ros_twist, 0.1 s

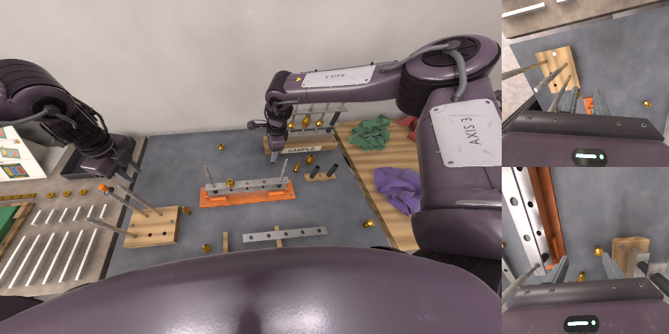R 543 -139 982, -1 1 -100, 100 -1 -1, 65. L 427 324 1081, 0 -1 -100, 96 -29 1, 27. Base. Camera 127 -6 1520, 55 -6 -83, -11 -99 0

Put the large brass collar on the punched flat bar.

right_twist: {linear: {x: 0.035, y: -0.230, z: -0.053}, angular: {x: -0.08, y: -0.04, z: 0.01}}
right_gripper: {position: 0.065}
left_twist: {linear: {x: 0.000, y: 0.000, z: 0.000}, angular: {x: 0.00, y: 0.00, z: 0.00}}
left_gripper: {position: 0.027}
cmd_vel: {linear: {x: 0.000, y: 0.000}, angular: {z: 0.00}}
